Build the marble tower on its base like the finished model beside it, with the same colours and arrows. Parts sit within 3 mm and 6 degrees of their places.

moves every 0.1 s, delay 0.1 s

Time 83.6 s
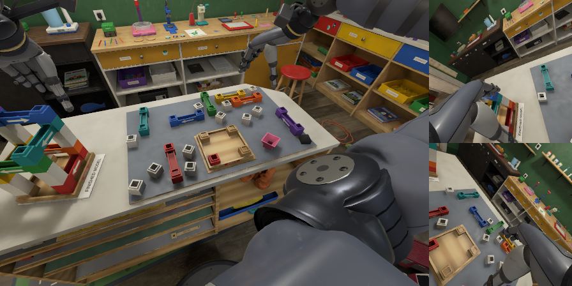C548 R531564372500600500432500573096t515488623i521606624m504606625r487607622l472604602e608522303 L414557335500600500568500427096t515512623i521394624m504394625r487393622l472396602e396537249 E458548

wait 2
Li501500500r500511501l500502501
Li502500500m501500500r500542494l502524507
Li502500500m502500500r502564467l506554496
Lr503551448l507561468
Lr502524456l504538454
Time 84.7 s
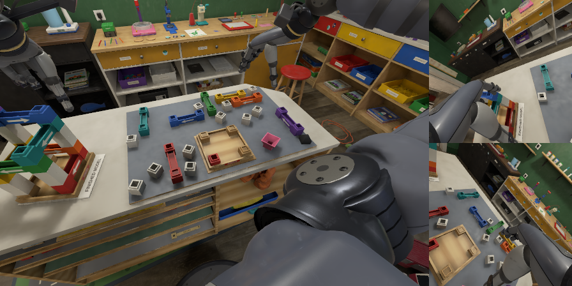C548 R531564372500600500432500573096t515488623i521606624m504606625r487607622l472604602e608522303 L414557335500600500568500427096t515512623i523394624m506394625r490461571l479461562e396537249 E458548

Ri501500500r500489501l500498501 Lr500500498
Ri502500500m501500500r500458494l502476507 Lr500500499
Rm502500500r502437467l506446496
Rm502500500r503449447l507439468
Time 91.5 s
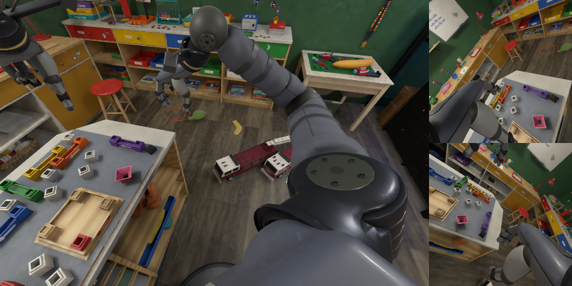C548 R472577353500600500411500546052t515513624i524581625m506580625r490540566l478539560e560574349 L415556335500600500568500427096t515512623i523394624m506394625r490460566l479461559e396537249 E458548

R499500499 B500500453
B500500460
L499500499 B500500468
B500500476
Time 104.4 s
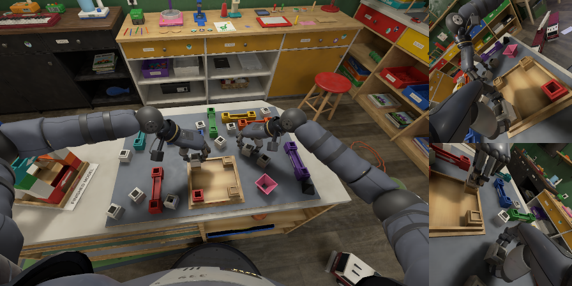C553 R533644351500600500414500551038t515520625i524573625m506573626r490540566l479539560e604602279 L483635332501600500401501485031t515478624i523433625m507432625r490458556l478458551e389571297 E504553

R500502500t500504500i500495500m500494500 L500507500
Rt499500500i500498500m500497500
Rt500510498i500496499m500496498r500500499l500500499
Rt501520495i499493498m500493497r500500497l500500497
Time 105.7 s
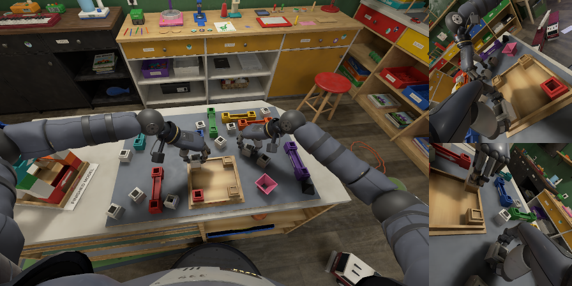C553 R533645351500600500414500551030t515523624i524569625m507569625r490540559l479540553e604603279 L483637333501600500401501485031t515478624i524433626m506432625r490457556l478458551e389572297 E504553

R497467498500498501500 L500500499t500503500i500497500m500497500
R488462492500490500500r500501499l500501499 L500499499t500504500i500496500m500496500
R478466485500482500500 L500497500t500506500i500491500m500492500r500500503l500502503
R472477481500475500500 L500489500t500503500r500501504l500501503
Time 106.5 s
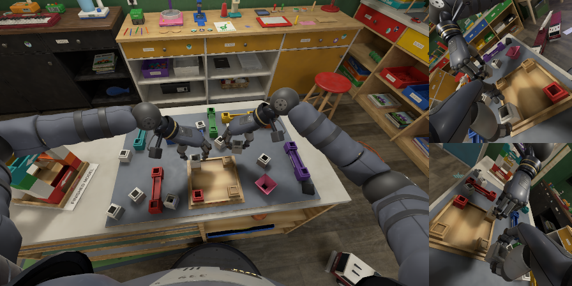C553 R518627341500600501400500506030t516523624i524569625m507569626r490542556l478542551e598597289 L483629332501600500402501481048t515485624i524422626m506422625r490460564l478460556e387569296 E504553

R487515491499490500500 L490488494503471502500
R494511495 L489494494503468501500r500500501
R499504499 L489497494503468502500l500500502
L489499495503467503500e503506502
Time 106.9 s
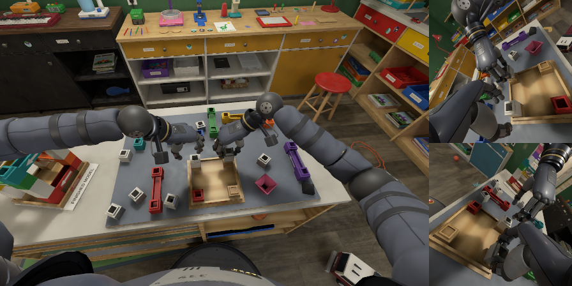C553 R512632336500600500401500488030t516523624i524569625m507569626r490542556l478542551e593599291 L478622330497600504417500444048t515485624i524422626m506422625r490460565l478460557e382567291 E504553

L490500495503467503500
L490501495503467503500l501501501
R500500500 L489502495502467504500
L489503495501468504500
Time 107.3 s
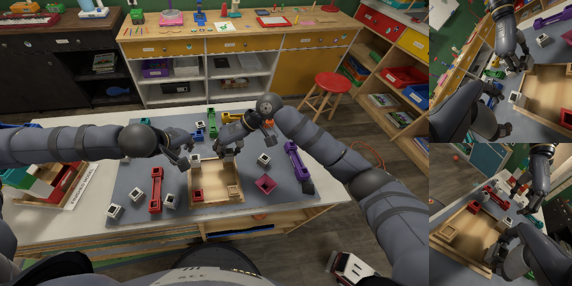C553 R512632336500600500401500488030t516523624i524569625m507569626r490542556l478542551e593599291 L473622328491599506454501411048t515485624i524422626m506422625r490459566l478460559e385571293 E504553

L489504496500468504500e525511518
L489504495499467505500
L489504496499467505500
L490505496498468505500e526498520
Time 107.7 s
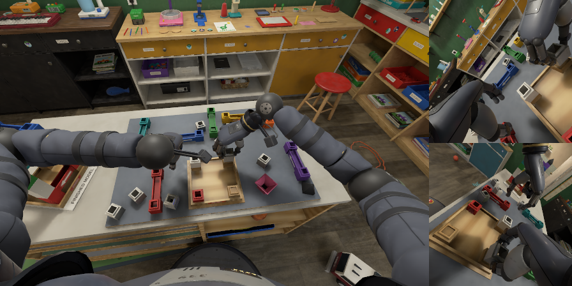C553 R512632336500600500401500488030t516523624i524569625m507569626r490542556l478542551e593599291 L467623325484599500502501400048t515485624i524422626m506422625r490460566l479461560e395576300 E504553

L490506495497468505500e525470527
L488505496498468505500e525455527
L487505496498467505500e522460521
L488505496496467504500e517475513
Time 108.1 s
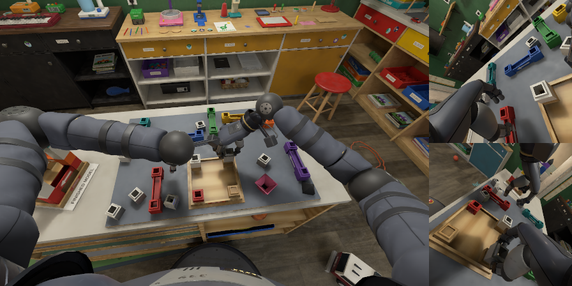C553 R512632336500600500401500488030t516523624i524569625m507569626r490542556l478542551e593599291 L462626323481598489549500413048t515485624i524422626m506422625r490460566l479461560e405567310 E504553

L488505497495467503500e512481508
L487506496496467503500e509481506
L488506496496468503500e507479505
L488506497496468502500e504479503
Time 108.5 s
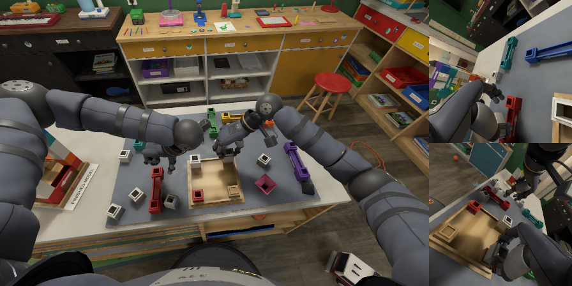C553 R512632336500600500401500488030t516523624i524569625m507569626r490542556l478542551e593599291 L457628321485596475585500448048t515485624i524422626m506422625r490460566l479461560e411558314 E504553

Re500498501 L488506497496468501500e502480501
L488507496496470500500e499486499
L489509496496474500500
L490512496497481500500
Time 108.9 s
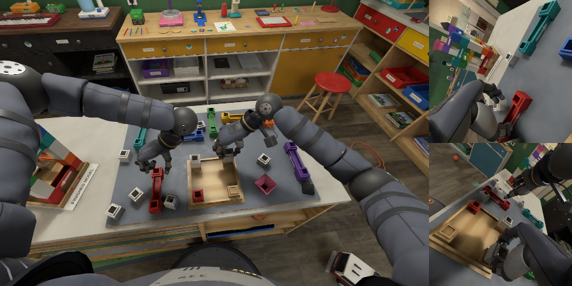C553 R512632336500600500401500488030t516523624i524569625m507569626r490542556l478542551e593599291 L452631319498594465600500493048t515485624i524422626m506422625r490460566l479461560e411550315 E504553

L491515496498487500500
L495510498
L499503499500498500500
hold
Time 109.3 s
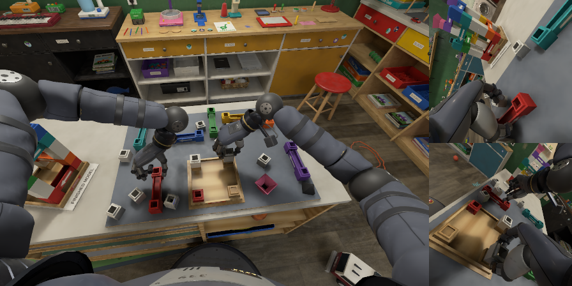C553 R512632336500600500401500488030t516523624i524569625m507569626r490542556l478542551e593599291 L449636317506593463599500515048t515485624i524422626m506422625r490460566l479461560e408553313 E504553

hold
R500504500501499501500 L501514495500501500500t500496500i500505500m500504500
R500507500501498501500 L501528490t500495500m500505500
R500508500 L501526490500501500500t500495500i500505500m500505500
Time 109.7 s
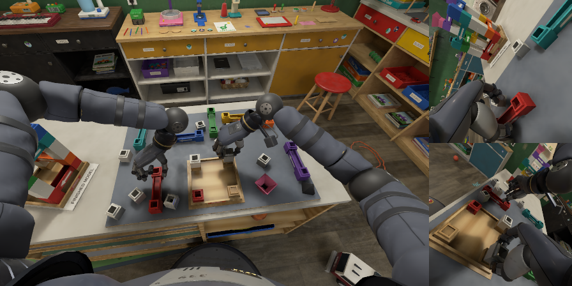C553 R512633336499600501401500488030t516523624i524569625m507569626r490542556l478542551e593599291 L449638316506593463599500515047t515484624i524423626m506422625r490460566l479461560e408555313 E504553

R499508500501499500500 L502516493t500496500i500506500m500505500
R500508500 L501508496t500496500i500506500m500505500
R500507500 Lt500496500i500506500m500505500
R500504500 Lt500496500i500506500m500505500
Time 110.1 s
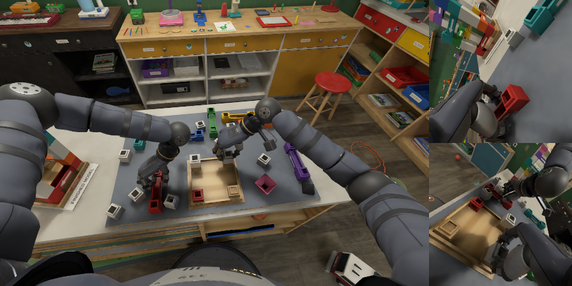C553 R512636337499600502401500486030t516523624i524569625m507569626r490542556l478542551e593601290 L450647313505593463599500514034t515479624i524430626m506429625r490460566l479461560e410560314 E504553

Lt500496500i500506500m500505500
Lt500496500i500506500m500505500
Lt500501500i500501499m500505500
Lt500495499i499504499m500501499
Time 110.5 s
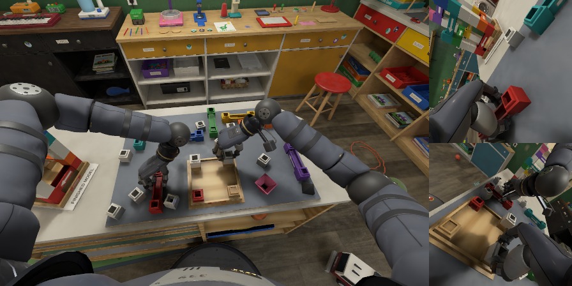C553 R512637337499600502401499486030t516523624i524569625m507569625r490542556l478542551e593601290 L450647313505593463599500514026t515476625i524436626m506435625r490460566l479461560e409560314 E504553

Lt501485497i499507498m500504498r500500498l500499498
Lt502476493i498511497m499508496r500500497l501500497
Lt503474492i498513496m499510496l501500497
Li498514495m499512495r500500497l501500497
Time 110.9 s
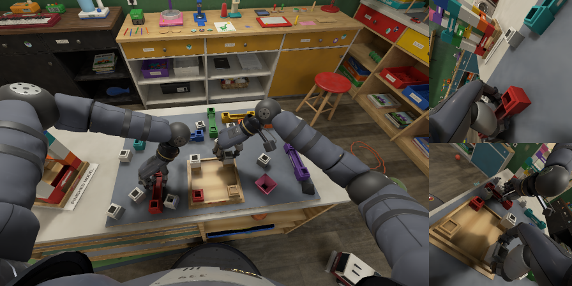C553 R512637337499600502401499486030t516523624i524569625m507569625r490542556l478542551e593601290 L450647313505593463599500514023t515474624i524437626m506436625r490460564l479461557e409560314 E504553

Li498515495r500500497
Ll500500498
Lr500500497l500500498
Rt502519495i499491498m499490496r500501500 L500497501
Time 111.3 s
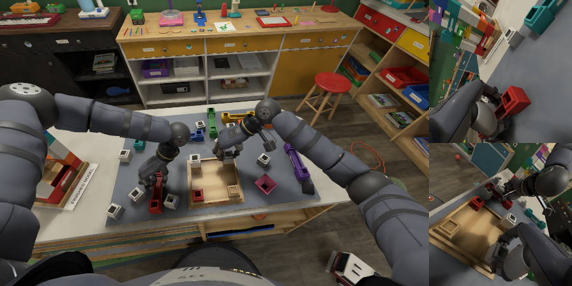C553 R512637337499600502401499486030t516523624i524569625m507569625r490542556l478542551e593601290 L450647313505593463599500514023t515474624i524437626m506436625r490460561l479461555e409560314 E504553

Rt501507499i500497500m499497499 L500483501m500511496r500499497l500499498
R500502500t500499500i500501500m500501500r500499500 L501467501500501500500e495478499
R500501499t500498500i500502500m500502500r500499500 L504460502500509500500
R500500499t500497500i500503500m501503500 L507461503500519500500i498514496r500499498l500499499e510467504
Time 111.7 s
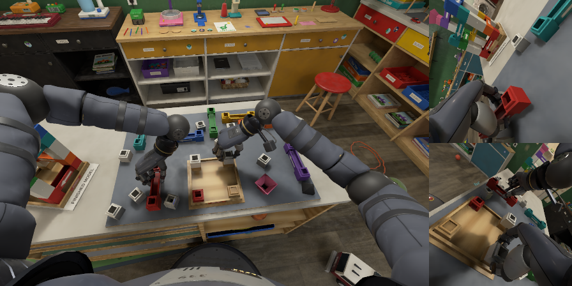C553 R512637337499600502401500486033t516521625i524570626m507570626r490542556l478542551e593601290 L450637314505593463599500512023t515474624i524437626m507436625r490459558l479460552e408556313 E504553

Rt500497500i500504500m500504500 L509470503500526500500e518467506
R501497500t500493500i500507500m500508500r500500503l500498503 L510480503500530500500e518476505
R500489500t499495500r500499503l501497505 L510486503500532501500i498514495m499511495r499498499l500499499
R500479501500501500500t499497500r500499507l500499503 L510489504500533501500
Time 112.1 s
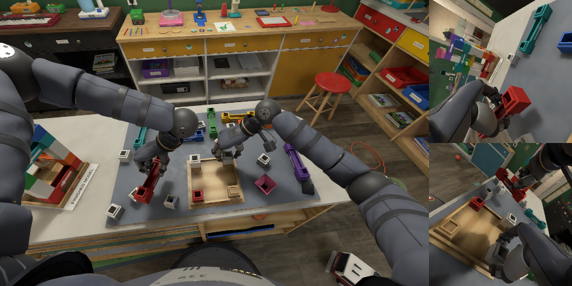C553 R512636336499600502401499486045t516516625i524576626m507576626r490541558l478541552e593601290 L453625315489593465596500471023t515474624i524437626m507436625r490458556l478459551e413542315 E504553

R503469504500503500500m500501500l501498503 L510491504500533500500
R507464508500506500500l501498503 L512492503500532500500
R514471517499515500500r500500502 L513494504500532500500e509487501
R521482527499524500500r500500502l500500502 L513496504500532500500e507487500
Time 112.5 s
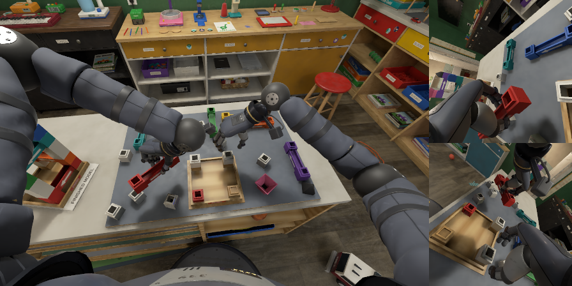C553 R514622339499600502400499494049t515515625i524578626m507579626r490540564l479538557e594596292 L458621317473593474569500428022t515474624i524437626m506436625r490457556l478458551e419537316 E504553

R525493531500528500500r500500502 L513497505500532500500e504489499
R525501531500529500500l500501501 L513498505500533500500e500493498
R525506531500529500500l500501501 L513500504500533500500e494497498
R524508531500529500500 L513501503500532499500e493497496
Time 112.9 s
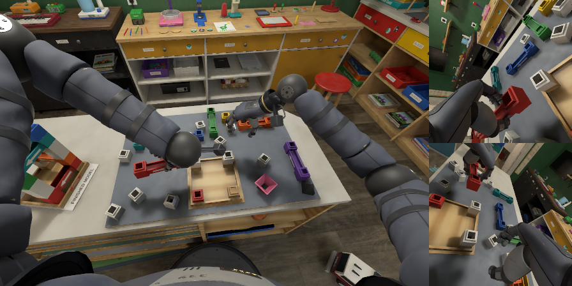C553 R525620353500600501407499536049t515515625i524578626m507579626r490540566l478539558e599594291 L463620320463593491525500403022t515474624i524437626m506436625r490457556l478458551e421533316 E504553

R524509531500529500500 L512501503500532499500e490493495
R525509530500529500500 L512501503500532500500e486497494
R525509530500529499500 L513501502500532500500e476507493
R524510530500529499500 L513501501500532499500e466518490
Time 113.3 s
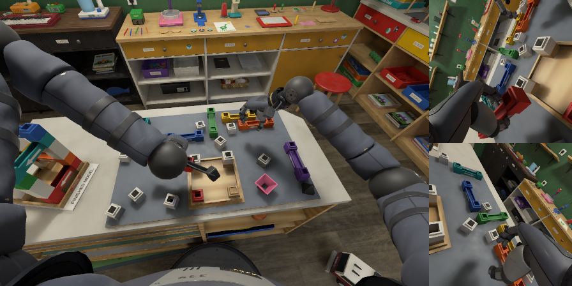C553 R536624367499600500432500573049t515515625i524578626m507579626r490540566l478539559e601594289 L469621322463593509476500403022t515474624i524437626m506436625r490457556l478458551e417531314 E504553

R522510531501529500500 L512502500500532499500e461525487
R522512530501528500500 L512502499500532499500e461523484
R522513527500525499500 L512502498500533499500e465518481
R520515525500521499500 L512502497500533500500e470510482
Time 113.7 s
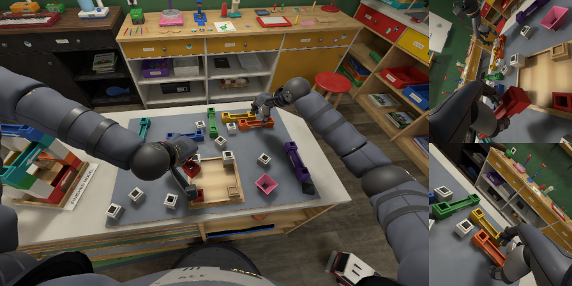C553 R547629380499600500469500595048t515515625i524578626m507579626r490540566l478539559e598595291 L475621323473593525432500426022t515474624i524437626m506436625r490457556l478458551e402540309 E504553

R515518519500514500500 L511502495500532500500e475507483
R510518513501507500500 L510503495500532499500e480502484
R505512506 L510503494499533499500e483499486
L510502493499532499500e489497490
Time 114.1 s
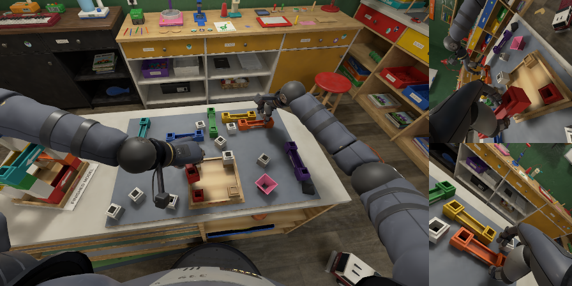C553 R552636388499600500487500599048t515515625i524578626m507579626r490540566l478539559e594596293 L481623321488593536405500468022t515474624i524437626m506436625r490457556l478458551e392543302 E504553

R500500500 L509502492500532499500e496491495
L508503491500531500500e504484501
L506502494500523500500e511482505
L504501497500514500500e510484505
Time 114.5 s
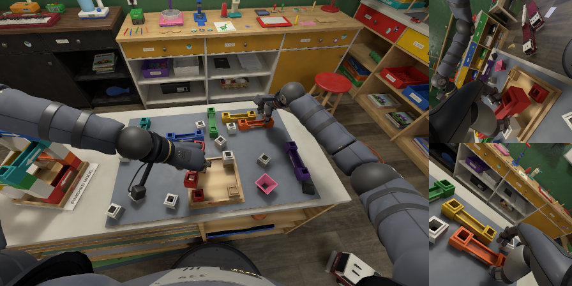C553 R553636388500600501487499599048t515515625i524578626m507579626r490540566l478539559e593596293 L485624317506593537401500515022t515474624i524437626m506436625r490457556l478458551e390539300 E504553

L503500497500510500500e511484505
L502500497499509500500e513483505
L502501497499508500500
L502501497500509500500e519479506
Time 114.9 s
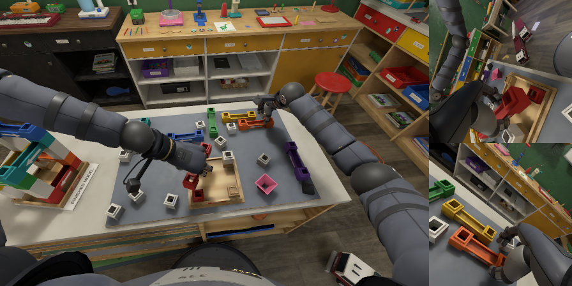C553 R553637388500600501486499599048t515515625i524578626m507579626r490540566l478539559e593596293 L487624316512593535405500530022t515474624i524437626m506436625r490457556l478458551e395532302 E504553

L502501497500509500500e519479506
L503501499501509500500e496508501
L503501498501512500500e476538496
L501501494499514500500
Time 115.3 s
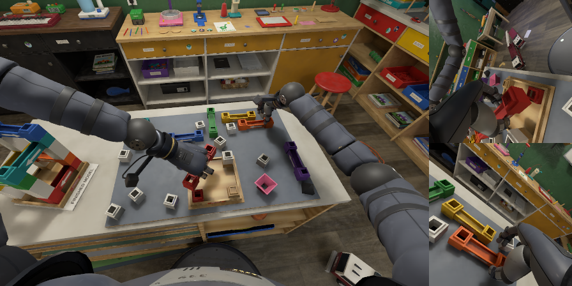C553 R552637388500600501486499599048t515515625i524578626m507579626r490540566l478539559e593596293 L488625315516593534410500543022t515474624i524437626m506436625r490457556l478458551e399528304 E504553

L501501495500515500500e484533496
L504501495500516500500
L506502493500522500500
L507503492500529500500
